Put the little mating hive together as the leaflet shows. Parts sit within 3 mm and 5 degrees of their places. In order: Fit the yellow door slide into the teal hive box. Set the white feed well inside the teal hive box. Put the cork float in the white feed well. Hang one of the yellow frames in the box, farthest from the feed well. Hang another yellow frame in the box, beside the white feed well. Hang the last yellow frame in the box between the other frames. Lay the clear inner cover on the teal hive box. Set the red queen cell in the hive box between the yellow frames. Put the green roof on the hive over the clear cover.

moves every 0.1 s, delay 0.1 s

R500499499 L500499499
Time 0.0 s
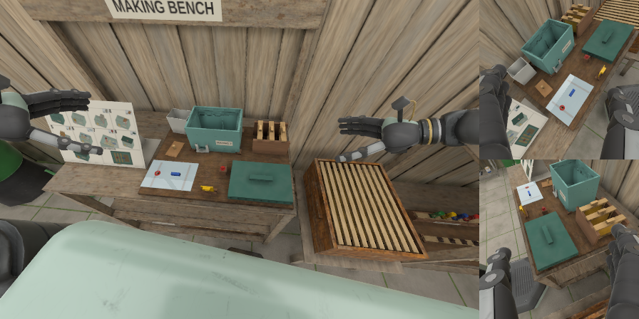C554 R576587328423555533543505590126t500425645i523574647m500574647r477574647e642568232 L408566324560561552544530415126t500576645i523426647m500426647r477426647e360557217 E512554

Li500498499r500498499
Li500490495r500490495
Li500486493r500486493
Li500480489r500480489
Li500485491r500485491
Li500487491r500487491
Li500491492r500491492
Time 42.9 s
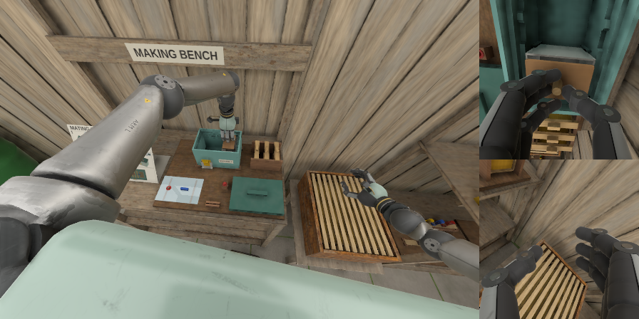C554 R620655332487547588566438543044t500469645i523530646m500530646r477530646e640571213 L487655395500600500511500599011t500512645i523494645m500484647r477498646e452557333 E512554

hold
hold
L499499498
hold
L498499498
L497499497
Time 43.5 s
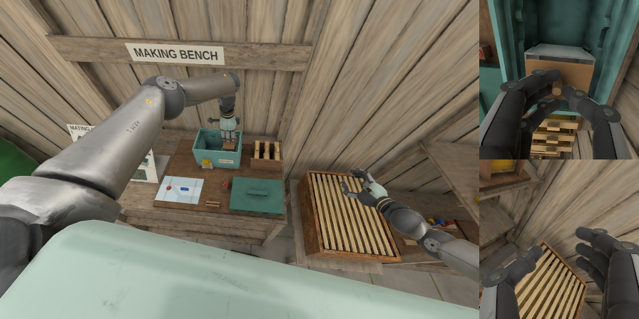C554 R620655332487547588566438543044t500469645i523530646m500530646r477530646e641571213 L487655395500600500511500599011t500512645i523494645m500484647r477498646e453557333 E512554

hold
hold
hold
L500504499
L500509499501499501500
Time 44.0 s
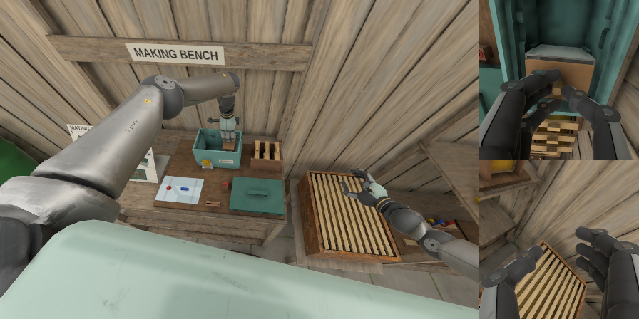C554 R620655332487547588566438543044t500469645i523530646m500530646r477530646e641571213 L487655395500600500511500599011t500512645i523494645m500484647r477498646e452557333 E512554

L500511498
L498511498
L498513498
L498516498t500498499m500505498
L499517498
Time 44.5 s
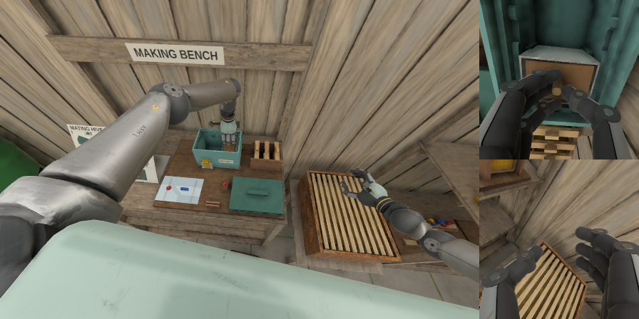C554 R620655332487547588566438543044t500469645i523530646m500530646r477530646e641571213 L487661395499600501510499600011t500512645i523494645m500484647r477498646e455561332 E512554

L499517498
L499517498
L498516498
L498514497
L498510497
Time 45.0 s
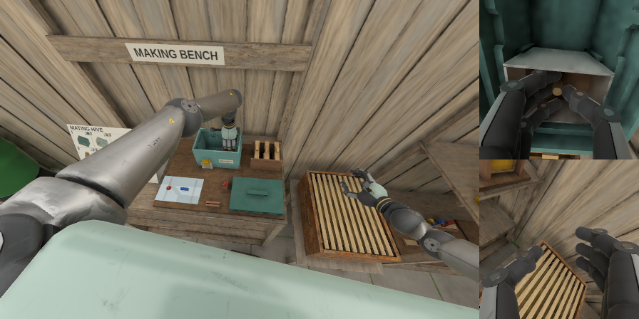C554 R620655332487547588566438543044t500469645i523530646m500530646r477530646e640571213 L487671396499600501510499600010t500512645i523494645m500484646r477498646e462570329 E512554

L498504498
hold
hold
hold
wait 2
L498498496
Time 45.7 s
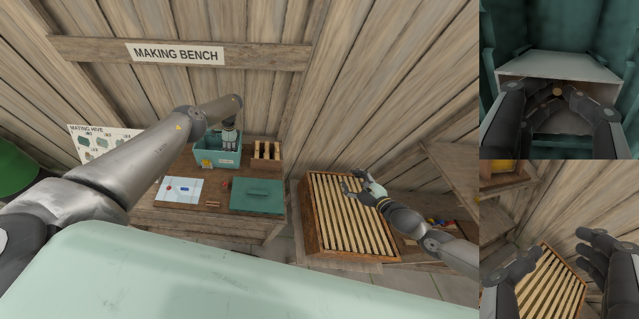C554 R620655332487547588566438543044t500469645i523530646m500530646r477530646e641571213 L487674396499600501510499600010t500512645i523494645m500484646r477498646e464573328 E512554

hold
hold
L497499497
hold
Lt500499500m500502499
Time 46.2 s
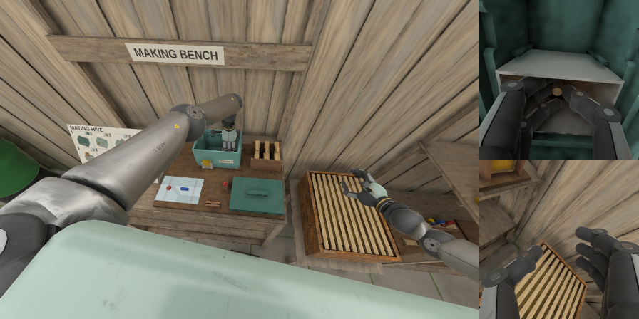C554 R620655332487547588566438543044t500469645i523530646m500530646r477530646e641571213 L487674396499600501510499600010t500512645i523494645m500484646r477498646e463572328 E512554

Lt500501500m500501500
Li500499500m500499500r500499500
Lt500501500
Lt500501500i500498500m500499500r500498500
Lt500502500i500498500m500498500r500498500
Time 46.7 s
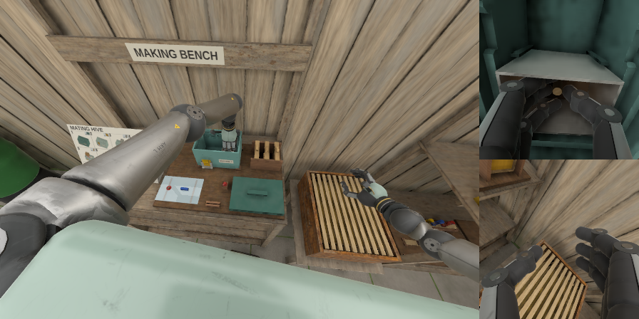C554 R620655332487547588566438543044t500469645i523530646m500530646r477530646e641571213 L487674396499600501510499600013t500514645i523493645m500483646r477497646e463572328 E512554

Lt500504500i500496500m500496500r500496500
Lt500505500m500497500
Lm500499500
Lm500501500
L498496497
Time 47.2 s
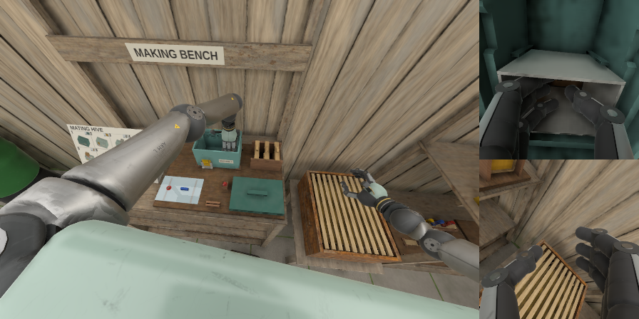C554 R620655332487547588566438543044t500469645i523530646m500530646r477530646e641571213 L487674396499600501510499600019t500517645i523489645m500481646r477494646e463572329 E512554

L498491497
L498485497t500503500i500494501m500497500r500494501
L499481497t500502500i500493501r500490501
L498482497m500498500r500489501
L498486497i500496500m500501500r500492500
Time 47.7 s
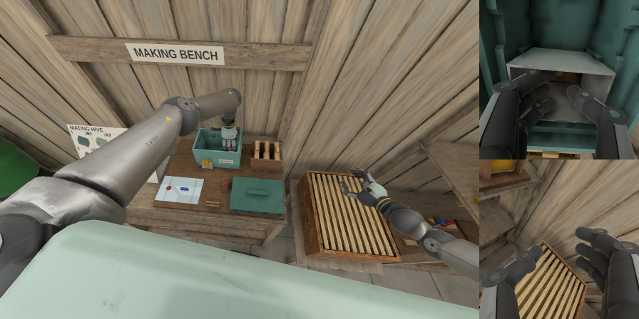C554 R620655332487547588566438543044t500469645i523530646m500530646r477530646e641571213 L487668395499600501510499600023t500520645i523485646m500480646r477489646e459567331 E512554

L498492497i500498500
Lm500502500
L499498498
hold
hold
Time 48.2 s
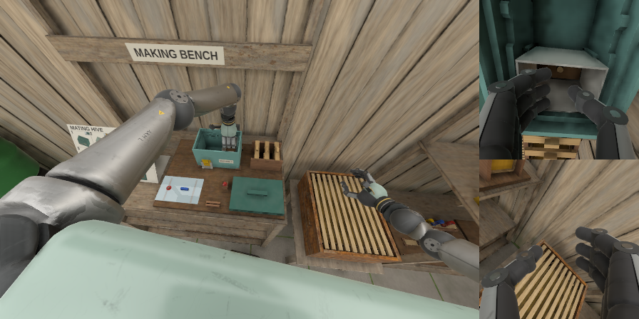C554 R620655332487547588566438543044t500469645i523530646m500530646r477530646e641571213 L487665395499600501510499600022t500521645i523481646m500481646r477481646e457564332 E512554

Lt500496500i500503500m500503500r500503500
Lt500495500i500504500m500504500r500505500
Lt500495500i500504500m500504500
Lt500495500i500505500m500505500r500505500
Lt500495500i500505500m500505500r500505500
Lt500495500i500505500m500505500r500505500
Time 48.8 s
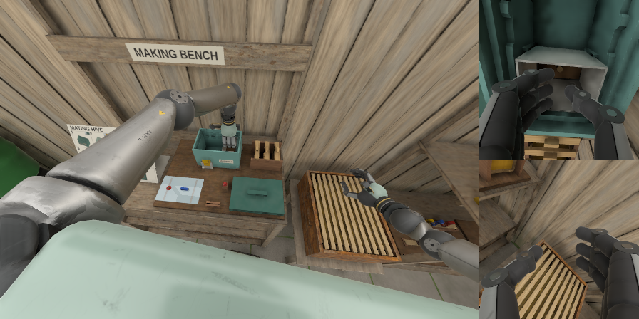C554 R620655332487547588566438543044t500469645i523530646m500530646r477530646e641571213 L487665395499600501510499600013t500516645i523485646m500485646r477486647e457564332 E512554

Lt500495500i500505500m500505500r500505500
Lt500495500i500505500m500505500r500505500
Lt500495500i500505500m500505500r500505500
Lt500495500i500505500m500505500r500505500
L498502498500501500500t500497499i500501500m500501500r500501500
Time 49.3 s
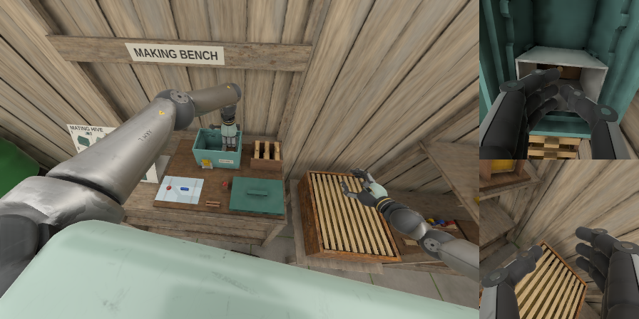C554 R620655332487547588566438543044t500469645i523530646m500530646r477530646e641571213 L487665395499600501510499600000t500509645i523493647m500492647r477493647e457564332 E512554

L497508497t500495498i500502499m500503499r500502499
L497512497500501500500r500502499
L497515498
L498515498500501500500i500501500
L498514497
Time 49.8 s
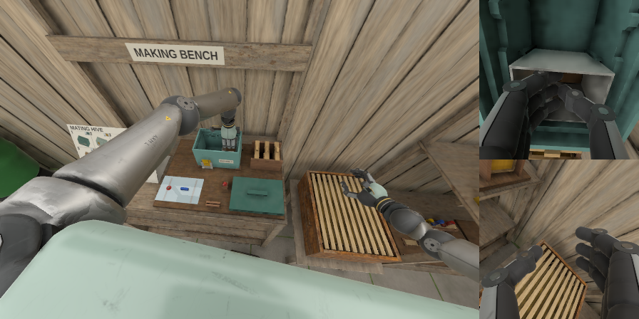C554 R620655332487547588566438543044t500469645i523530646m500530646r477530646e641571213 L487670395499600501511500599000t500507645i523495646m500492647r477496646e460569330 E512554

L497514497
L497514497
L498512498
L498510498
L498508497
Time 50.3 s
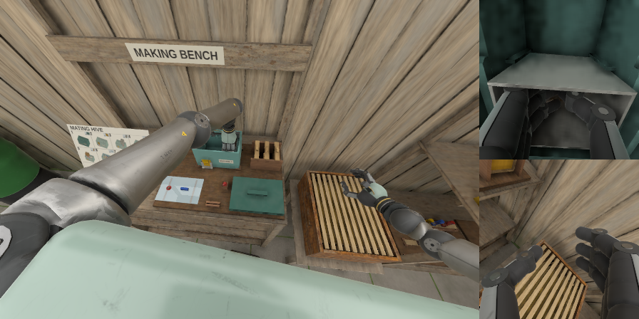C554 R620655332487547588566438543044t500469645i523530646m500530646r477530646e641571213 L487678395499600500512500599000t500507645i523496646m500492647r477497646e467577326 E512554

L498507497
L498504497
Lt500496499i500501500m500504499
hold
L499502497
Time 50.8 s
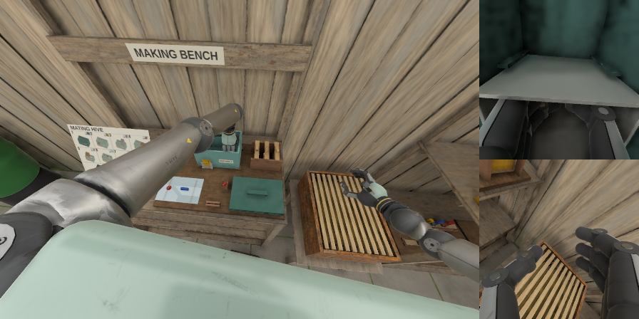C554 R620655332487546588566438543044t500469645i523530646m500530646r477530646e641571213 L487681396499600501512499599000t500507645i523496646m500492647r477497646e468580325 E512554

L499502496
Lt500496498
L499502495
hold
hold
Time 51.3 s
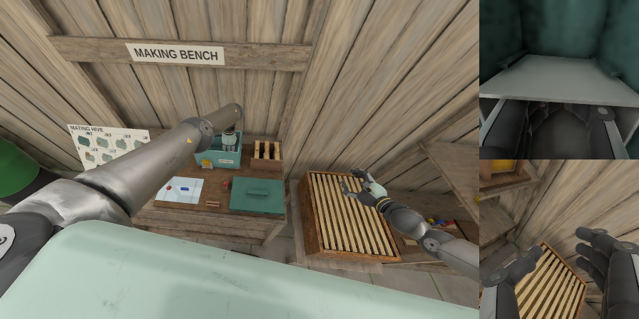C554 R620655332487547588566438543044t500469645i523530646m500530646r477530646e641571213 L487681396499600501512499599000t500506645i523497646m500492647r477497646e468580325 E512554

hold
L499500495
L499496495
L499491496e494489506
L499486498
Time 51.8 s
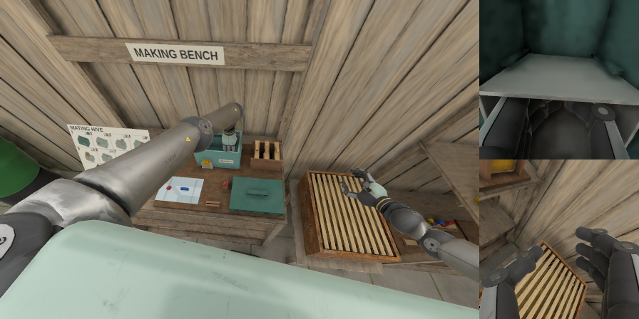C554 R620655332487547588566438543044t500469645i523530646m500530646r477530646e641571213 L487680395499600500512500599000t500506645i523497646m500492647r477497646e467579325 E512554

L498482498m500505498
L498479497
L498476497500499500500t500498499i500498500m500503498r500499500
L498476497t500505500i500493501m500497499r500493501
L498480498500499499500t500512500i500486501m500491499r500487501
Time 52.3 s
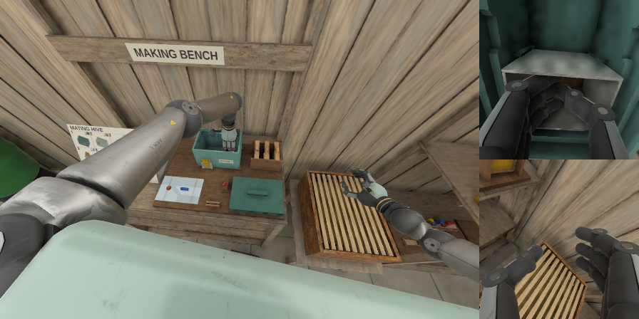C554 R620655332487547588566438543044t500469645i523530646m500530646r477530646e641571213 L487671395499600501512499599000t500506645i523497646m500492647r477497646e460569330 E512554

L498486498t500514501i500486501m500490500r500486501
L498492498500499500500t500511500i500490500m500491500
Lr500494500
Lm500498500
hold
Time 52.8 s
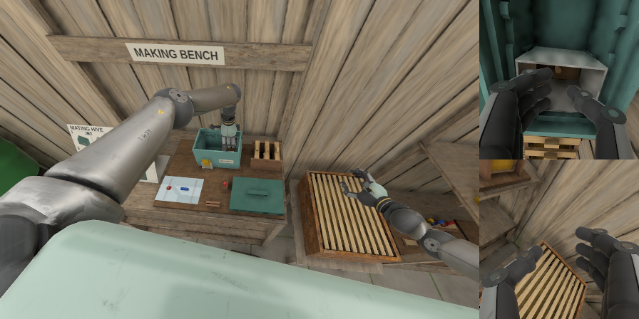C554 R620655332487547588566438543044t500469645i523530646m500530646r477530646e641571213 L487665395499600501510499599020t500519645i523482647m500482646r477482647e457564332 E512554

hold
hold
L498493497
L498486497
L498479496500499500500
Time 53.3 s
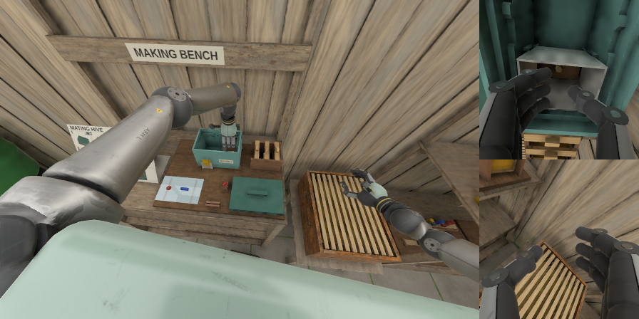C554 R620655332487547588566438543044t500469645i523530646m500530646r477530646e641571213 L487663395499600501510499599022t500520645i523481647m500481647r477481647e456563332 E512554

L497476493501496499500
L497481487503489497500
L495487484504482495500t500502500i500498500m500498500r500498500
L495490482505476493500
L495490481507472492500i500498500
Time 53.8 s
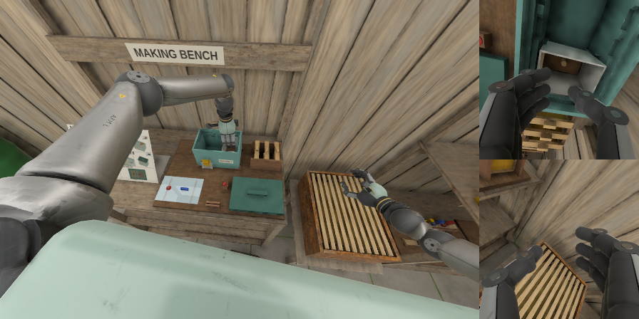C554 R620655332487546588566438543044t500469645i523530646m500530646r477530646e641571213 L486654390504600506490494599023t500521645i523481647m500480647r477480647e439555334 E512554

L496491480507470490500
L496491480505469489500
L496492480504470488500
L496493481504470486500
L495494480503470485500
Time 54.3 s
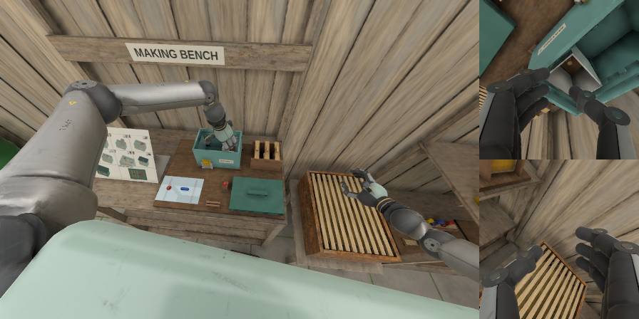C554 R620655332487547588566438543044t500469645i523530646m500530646r477530646e641571213 L485649381516596522437492577025t500522645i523479647m500479647r477479647e414558330 E512554

L495494480502470484500
L496494480502471484500
L496495479501471483500e470508482
L496496479500472482500
L495497479500473481500
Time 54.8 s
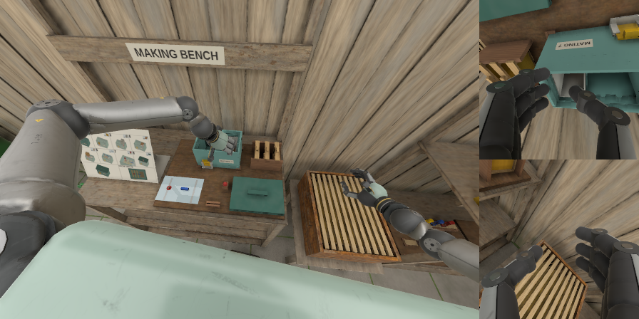C554 R620655332487547588566438543044t500469645i523530646m500530646r477530646e641571213 L483646370528588538407515532025t500522645i523479647m500479647r477479647e395564320 E512554

L496498480499474480500
L496498480499475479500
L496499479498475478500
L495500479497476477500
L496499480497479478500
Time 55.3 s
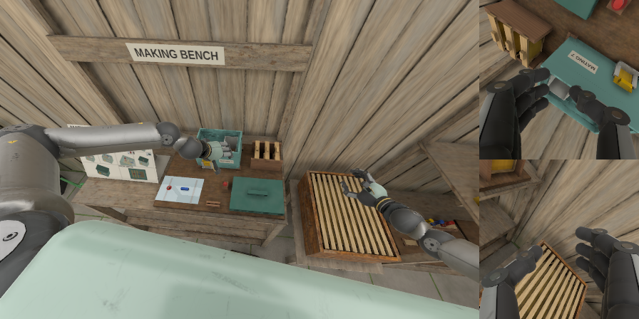C554 R620655332487547588566438543044t500469645i523530646m500530646r477530646e641571213 L482646360538577551415551486025t500522645i523479647m500479647r477479647e381570308 E512554

L496500480497481480500
L497500480498486484500
L497500480499491488500
L497499483499495493500e493499490
L498499488500498498500
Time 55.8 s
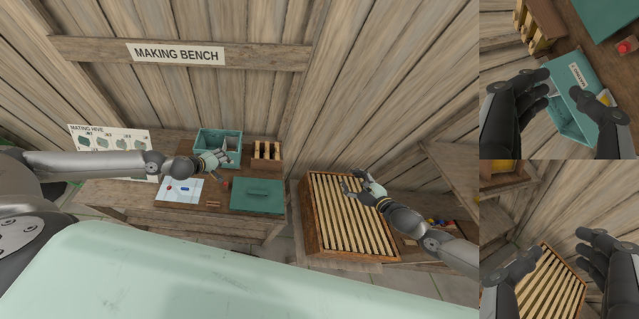C554 R620655332487547588566438543044t500469645i523530646m500530646r477530646e641571214 L480646350545567559441572462025t500522645i523479647m500479647r477479647e372574295 E512554

hold
hold
L499500499
hold
hold
hold
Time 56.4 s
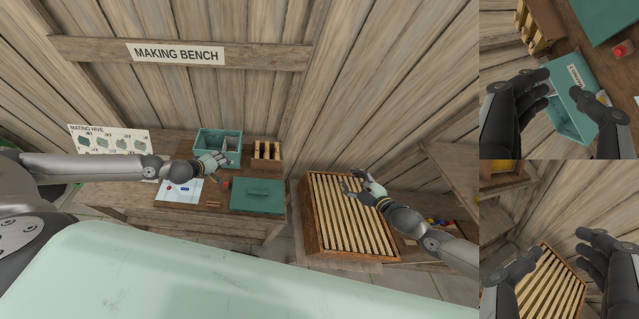C554 R620655332487547588566438543044t500469645i523530646m500530646r477530646e641571214 L479645348545567559442572462025t500522645i523479647m500479647r477479647e371573294 E512554

L500500500
hold
L500500500
hold
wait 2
B500503502
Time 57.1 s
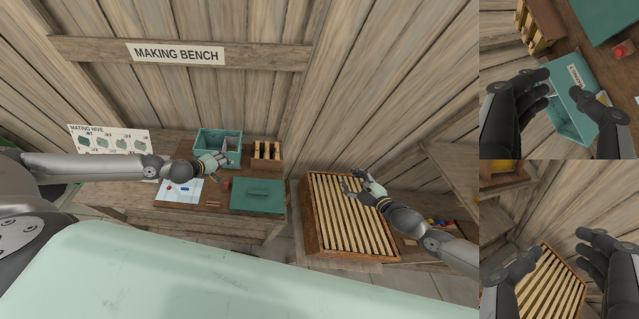C554 R620655332487547588566438543044t500469645i523530646m500530646r477530646e641571214 L480646348545567559442572462025t500522645i523479647m500479647r477479647e371573294 E512554

B502512507
B503524514
B505537521
B506547527
B506556532
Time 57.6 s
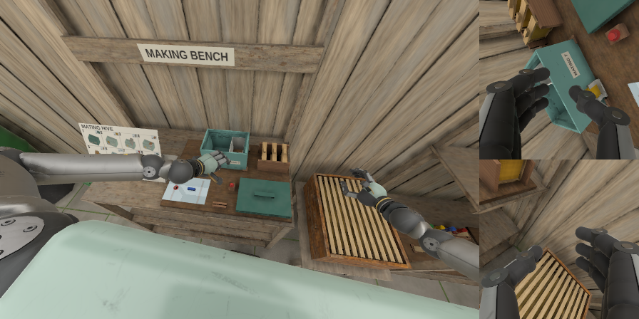C554 R619656333487546588566438543044t500469645i523530646m500530646r477530646e638571215 L478645349544567559442572462025t500522645i523479647m500479647r477479647e368573295 E512554

B506561535
B507564537
B507562536
B506559535
B505552531
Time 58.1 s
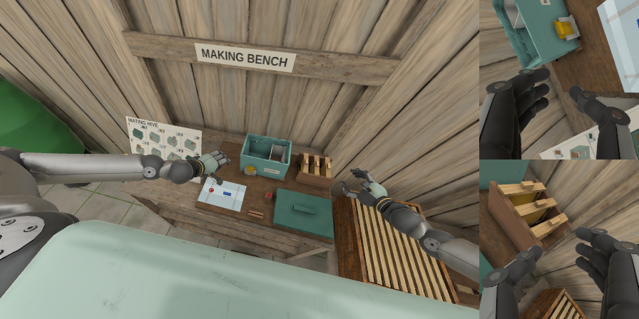C554 R620655332487547588566438543044t500469645i523530646m500530646r477530646e641571213 L480646348545567559442572462025t500522645i523479647m500479647r477479647e372573294 E512554

B505545527
B504535521
B503522513
B501510506
hold
